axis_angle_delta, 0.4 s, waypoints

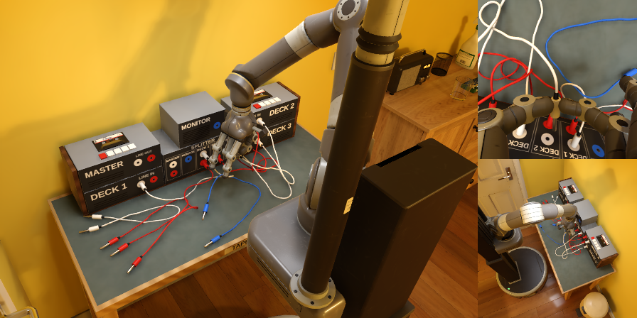R 526 -66 124, -1 0 -100, -25 97 1, 5, tips 0 -17 159, 30 95 175, 0 12 161, -30 95 176. Camera -363 570 996, 63 -45 -63, -55 -83 4

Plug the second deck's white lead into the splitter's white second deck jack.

position: 3.9 1.5 -2.8; rotation: -0.03 -0.03 -1.00 14.4; gripper: 0.0; thumb: 0.0 1.9 -1.3; index: 0.0 0.0 0.0; middle: 0.0 -2.9 -2.2; ring: 0.0 0.0 0.0
